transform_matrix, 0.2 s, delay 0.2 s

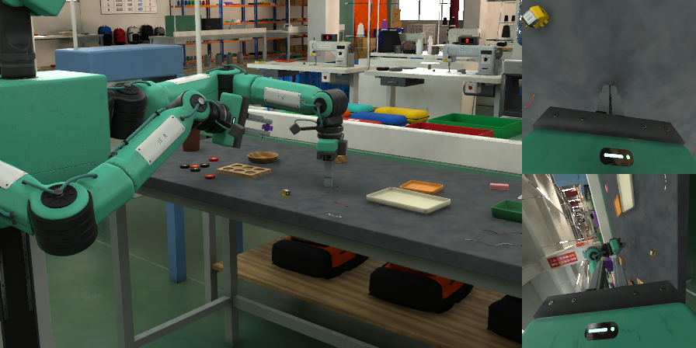R 418 383 200, 16 95 -26, -6 -26 -96, 16. L 398 658 12, 0 0 -100, -44 90 0, 2. Camera 1403 -721 458, -65 72 -24, 74 67 -1
right matrix: 0.985 -0.064 0.163 0.418 -0.174 -0.255 0.951 0.383 -0.019 -0.965 -0.263 0.200; gripper: 0.016
left matrix: -0.896 -0.444 0.000 0.398 -0.444 0.896 -0.001 0.658 0.001 -0.001 -1.000 0.012; gripper: 0.002

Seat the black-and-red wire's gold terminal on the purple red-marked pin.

right matrix: 0.985 -0.064 0.163 0.418 -0.174 -0.255 0.951 0.383 -0.019 -0.965 -0.262 0.200; gripper: 0.000
left matrix: -0.761 -0.649 -0.018 0.396 -0.644 0.758 -0.104 0.647 0.081 -0.067 -0.994 0.070; gripper: 0.000
